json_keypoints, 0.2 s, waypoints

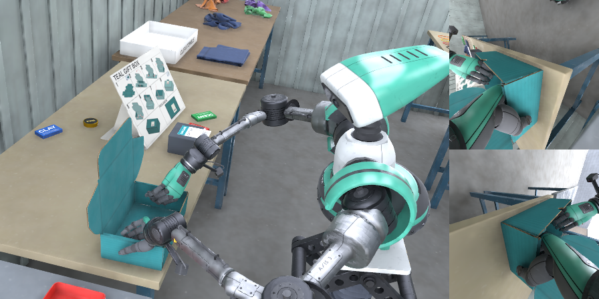R 603 -37 846, 77 -14 -62, -11 93 -34, 5, tips 15 33 124, 21 56 125, 4 51 123, -12 52 121, -28 73 109. L 608 206 840, 78 9 -62, 17 92 35, 4, tips 15 -35 124, 19 -56 124, 4 -51 121, -12 -53 122, -28 -54 110. Base. Camera 306 1053 1683, 8 -86 -50, -98 -17 12
{"right": {"points": [510.3, -20.7, 920.3, 604.1, -48.8, 849.8, 601.4, -25.5, 841.3], "thumb": [15.0, 33.5, 123.5], "index": [21.4, 55.9, 124.8], "middle": [4.2, 50.9, 122.7], "ring": [-12.1, 52.0, 121.2], "little": [-27.6, 72.9, 109.2]}, "left": {"points": [514.2, 195.2, 914.6, 609.8, 217.3, 844.5, 605.8, 195.3, 836.1], "thumb": [14.8, -34.7, 123.8], "index": [18.6, -56.2, 124.5], "middle": [3.7, -51.1, 121.3], "ring": [-12.4, -52.7, 121.8], "little": [-27.7, -54.4, 109.6]}, "base": [0.0, 0.0, 0.000]}

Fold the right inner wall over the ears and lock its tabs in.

{"right": {"points": [512.2, -20.0, 909.0, 604.7, -46.1, 836.5, 602.4, -27.1, 829.6], "thumb": [17.0, 50.5, 118.5], "index": [20.4, 47.9, 121.8], "middle": [4.0, 49.0, 121.6], "ring": [-12.1, 52.7, 121.2], "little": [-27.5, 72.8, 109.2]}, "left": {"points": [515.7, 195.6, 908.2, 609.9, 216.2, 836.0, 606.4, 197.6, 829.0], "thumb": [20.0, -64.8, 109.8], "index": [19.5, -40.5, 117.8], "middle": [4.5, -47.3, 119.0], "little": [-27.8, -54.3, 109.6]}}
